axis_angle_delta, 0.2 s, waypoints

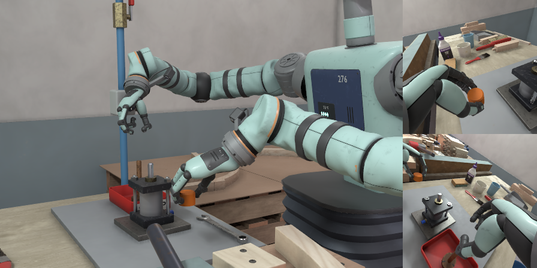R 529 -162 188, -20 28 -94, 81 59 0, 18, tips 14 18 91, 14 61 92, 6 36 62. L 493 123 119, 16 -55 -82, -96 -28 0, 24, tips 13 -19 104, 20 -56 106, 5 -55 105. Base. Camera 705 865 346, -30 -94 -15, -95 31 0

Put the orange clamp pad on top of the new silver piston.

right position: 0.0 0.0 0.0; rotation: -0.17 -0.27 0.95 0.2; gripper: 1.7; thumb: 0.0 0.0 0.0; index: 0.0 -0.1 0.0; middle: 0.0 0.0 0.0
left position: 1.1 -3.9 7.2; rotation: -0.34 0.81 -0.49 0.2; gripper: 0.9; thumb: 0.1 -1.1 -0.2; index: -0.1 0.6 -0.1; middle: 0.0 0.4 -0.1
base: 0.0 0.0 0.0
